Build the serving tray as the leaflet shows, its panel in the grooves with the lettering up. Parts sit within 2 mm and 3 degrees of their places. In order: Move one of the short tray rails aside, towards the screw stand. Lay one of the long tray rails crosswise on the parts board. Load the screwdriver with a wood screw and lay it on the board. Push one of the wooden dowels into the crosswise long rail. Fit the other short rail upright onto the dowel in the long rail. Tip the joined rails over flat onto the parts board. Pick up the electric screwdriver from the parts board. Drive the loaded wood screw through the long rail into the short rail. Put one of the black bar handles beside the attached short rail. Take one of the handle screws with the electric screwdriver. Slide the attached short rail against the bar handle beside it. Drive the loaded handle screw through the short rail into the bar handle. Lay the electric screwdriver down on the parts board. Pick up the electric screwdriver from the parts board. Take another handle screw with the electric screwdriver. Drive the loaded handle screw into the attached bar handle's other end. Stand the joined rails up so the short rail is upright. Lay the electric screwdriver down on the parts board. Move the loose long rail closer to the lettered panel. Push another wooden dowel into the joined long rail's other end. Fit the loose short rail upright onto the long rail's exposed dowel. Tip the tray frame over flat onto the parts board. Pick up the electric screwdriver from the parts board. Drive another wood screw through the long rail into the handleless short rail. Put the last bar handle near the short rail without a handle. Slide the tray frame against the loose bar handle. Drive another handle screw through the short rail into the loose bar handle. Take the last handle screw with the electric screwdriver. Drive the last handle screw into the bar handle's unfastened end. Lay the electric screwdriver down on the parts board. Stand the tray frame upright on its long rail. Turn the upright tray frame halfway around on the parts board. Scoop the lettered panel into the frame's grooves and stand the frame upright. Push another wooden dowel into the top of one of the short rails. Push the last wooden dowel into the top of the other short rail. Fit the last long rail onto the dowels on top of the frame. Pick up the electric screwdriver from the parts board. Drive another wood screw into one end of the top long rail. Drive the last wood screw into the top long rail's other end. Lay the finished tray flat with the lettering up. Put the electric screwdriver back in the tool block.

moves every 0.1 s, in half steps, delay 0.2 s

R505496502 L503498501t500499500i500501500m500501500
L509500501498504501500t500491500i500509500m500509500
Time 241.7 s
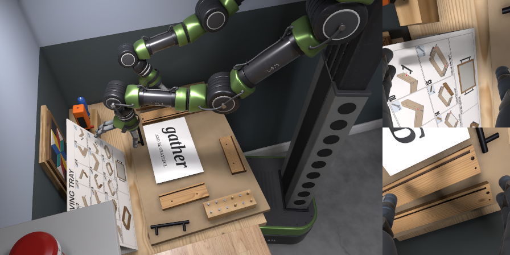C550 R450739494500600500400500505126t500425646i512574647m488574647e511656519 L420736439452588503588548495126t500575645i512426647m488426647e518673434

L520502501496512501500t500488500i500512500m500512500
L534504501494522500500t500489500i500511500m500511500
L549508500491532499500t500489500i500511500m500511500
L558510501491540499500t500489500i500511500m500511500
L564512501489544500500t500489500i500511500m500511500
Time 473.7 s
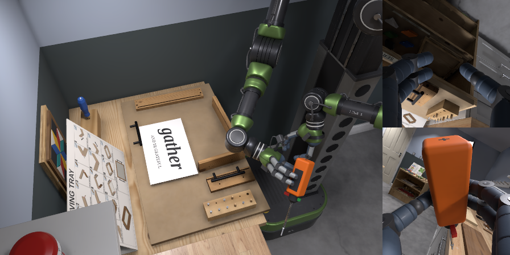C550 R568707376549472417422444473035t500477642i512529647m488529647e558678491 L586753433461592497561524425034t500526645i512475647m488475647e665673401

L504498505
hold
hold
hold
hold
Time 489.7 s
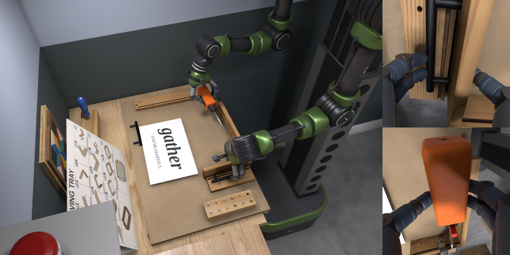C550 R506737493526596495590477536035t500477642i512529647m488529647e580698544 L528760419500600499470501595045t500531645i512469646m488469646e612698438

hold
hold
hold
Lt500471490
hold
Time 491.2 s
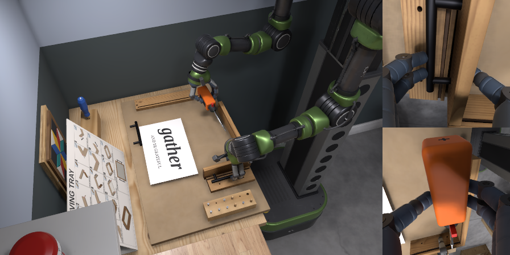C550 R506737493526596495590477536035t500477642i512529647m488529647e580698544 L528760419500600499470501595045t500531645i512469646m488469646e612698438

hold
hold
hold
hold
hold
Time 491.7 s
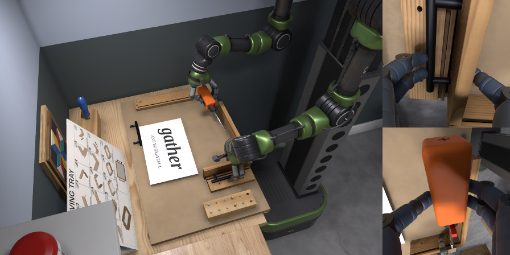C550 R506737493526596495590477536035t500477642i512529647m488529647e580698544 L528760419500600499470501595045t500531645i512469646m488469646e612698438

hold
Li500525492
hold
hold
L503500501
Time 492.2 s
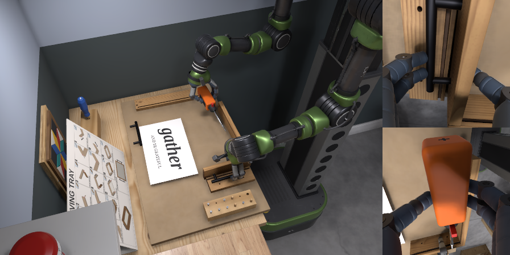C550 R506737493526596495590477536035t500477642i512529647m488529647e580698544 L528760419500600499470501595045t500531645i512469646m488469646e612698438

L503506501
L503510501
L503514501i500525493
hold
L503512501
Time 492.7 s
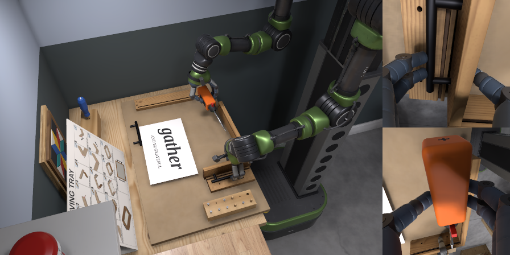C550 R506737493526596494590478536035t500477642i512529647m488529647e580698544 L528760419500600499470501595045t500531645i512469646m488469646e612698438

L503510501
hold
hold
hold
L503508501
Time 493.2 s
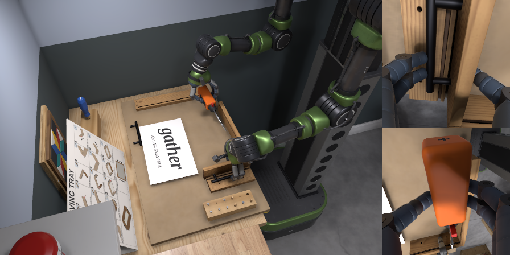C550 R506737493526596494590478536035t500477642i512529647m488529647e580698544 L528760419500600499470501595045t500531645i512469646m488469646e612698438

hold
L503510501
hold
hold
L503508501
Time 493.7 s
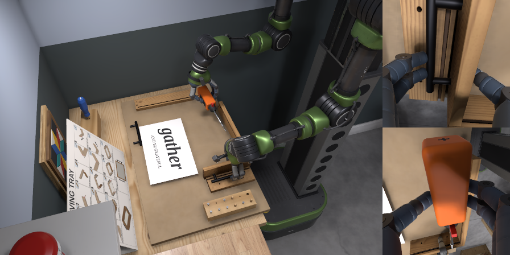C550 R506737493526596495590478536035t500477642i512529647m488529647e580698544 L528760419500600499470501595045t500531645i512469646m488469646e612698438

hold
Rt500533484i500467486m500467487
hold
hold
hold
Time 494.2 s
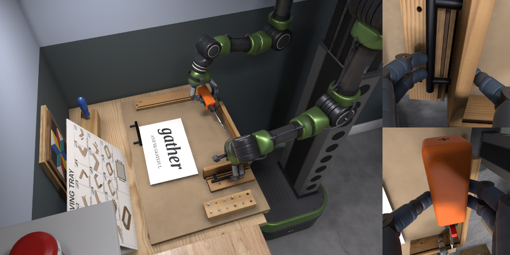C550 R506737493526596495590478536035t500477643i512529647m488529647e580698544 L528760419500600499470501595045t500531645i512469646m488469646e612698438

hold
hold
L503510501
hold
hold
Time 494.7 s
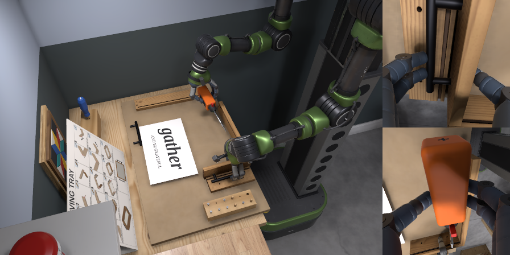C550 R506737493526596495590478536035t500477643i512528647m488529647e580698544 L528760419500600499470501595045t500531645i512469646m488469646e612698438

hold
R516504490501504502500
R534512477499508503500
R558520460500508500500
R569520444500504494500 Lt500472490
